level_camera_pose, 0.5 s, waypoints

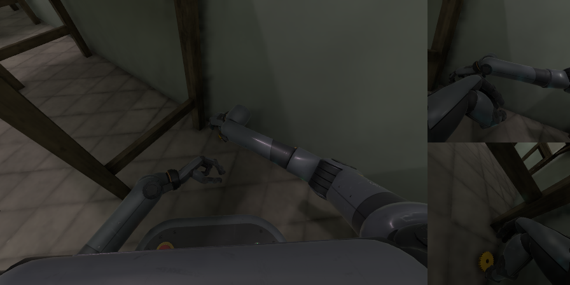R 31 677 526, 16 97 18, -78 1 62, 66, tips 16 6 124, 27 88 125, 6 88 125, -13 40 67. L 18 548 238, 89 41 -19, -28 15 -95, 11, tips 17 -33 123, 25 -60 124, 6 -60 125, -13 -40 67. Base. Head -3 56. Camera 775, 0 83 56, 100 0 0
R508669382516597518422501562066t500500500i500500500m500500500r500500500 L504637309589541481472515405011t500500500i500500500m500500500r500500500 B500500500 E500500

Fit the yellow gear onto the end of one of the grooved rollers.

R510678386516597519422501563066t500501500i500499500m500499500 L504637309589541481472515405010
